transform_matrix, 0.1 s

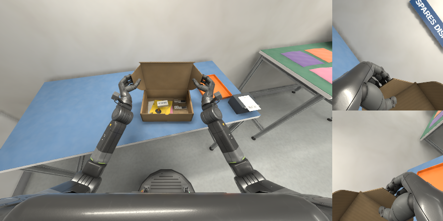R 576 -170 1014, 80 60 8, 60 -80 6, 29, tips 16 25 124, 21 70 126, 5 68 125, -12 65 121, -28 66 109. L 575 163 1015, 80 -59 8, -59 -81 -5, 29, tips 15 -24 124, 22 -70 125, 5 -66 125, -12 -64 121, -28 -68 109. Base. Head 0 52. Camera 81 0 1391, 60 0 -80, 0 -100 0
right matrix: -0.101 0.596 0.796 0.576 -0.001 -0.801 0.599 -0.170 0.995 0.060 0.081 1.014; gripper: 0.029; thumb: 0.016 0.025 0.124; index: 0.021 0.070 0.126; middle: 0.005 0.068 0.125; ring: -0.012 0.065 0.121; little: -0.028 0.066 0.109
left matrix: -0.098 -0.589 0.802 0.575 0.007 -0.806 -0.592 0.163 0.995 -0.052 0.084 1.015; gripper: 0.029; thumb: 0.015 -0.024 0.124; index: 0.022 -0.070 0.125; middle: 0.005 -0.066 0.125; ring: -0.012 -0.064 0.121; little: -0.028 -0.068 0.109
base: 0.000 0.000 0.000
head: -0.001 0.901

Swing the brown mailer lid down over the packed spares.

right matrix: -0.100 0.595 0.797 0.576 0.000 -0.801 0.598 -0.170 0.995 0.060 0.080 1.014; gripper: 0.032; thumb: 0.016 0.023 0.124; index: 0.021 0.070 0.125; middle: 0.004 0.070 0.125; ring: -0.012 0.071 0.122; little: -0.027 0.073 0.109
left matrix: -0.098 -0.591 0.801 0.575 0.008 -0.805 -0.593 0.164 0.995 -0.052 0.083 1.015; gripper: 0.032; thumb: 0.015 -0.023 0.125; index: 0.021 -0.071 0.125; middle: 0.005 -0.070 0.125; ring: -0.012 -0.071 0.121; little: -0.027 -0.073 0.109
